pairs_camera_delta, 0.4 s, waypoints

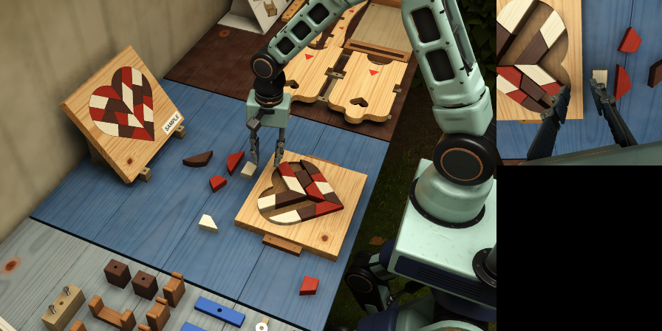R 46 -22 1228, 0 71 71, -98 -13 13, 40. Base. Camera 1735, 1 -70 -71

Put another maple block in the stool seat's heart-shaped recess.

position x=-42 y=+1 z=+20 rotation rx=+0.3 ry=+9.5 rz=+9.8 | base forward=+0 left=+0 turn_left=+0.0
